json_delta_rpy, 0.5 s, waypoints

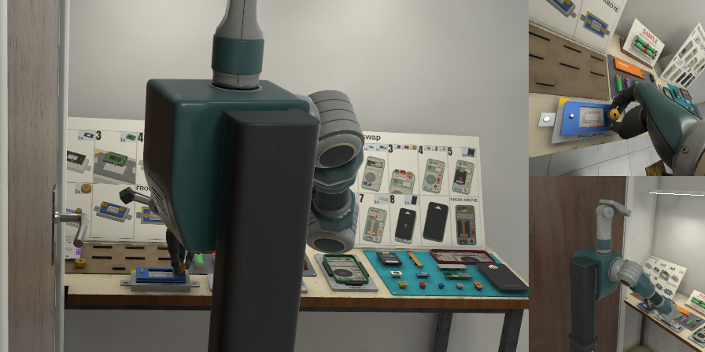R 491 -80 44, 2 -2 -100, 75 -66 3, 16, tips 14 30 124, 24 62 125, 6 61 124, -10 43 56, -22 41 51. Base. Camera -1098 444 768, 88 -39 -29, -38 -92 9

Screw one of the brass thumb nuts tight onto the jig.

{"arm": {"position": {"x": 0.5, "y": 0.5, "z": 0.4}, "rotation": {"roll": -0.4, "pitch": -0.1, "yaw": -4.0}, "grip": 0.01, "thumb": {"thumb_x": 4.1, "thumb_y": 14.2, "thumb_z": -4.0}, "index": {"index_x": -1.7, "index_y": -8.0, "index_z": -2.1}, "middle": {"middle_x": -0.2, "middle_y": -4.1, "middle_z": -1.0}, "ring": {"ring_x": -0.1, "ring_y": -0.1, "ring_z": -0.1}, "little": {"little_x": 0.4, "little_y": -0.9, "little_z": 0.7}}, "base": {"forward": 0.0, "left": 0.1, "turn_left": 0.0}}
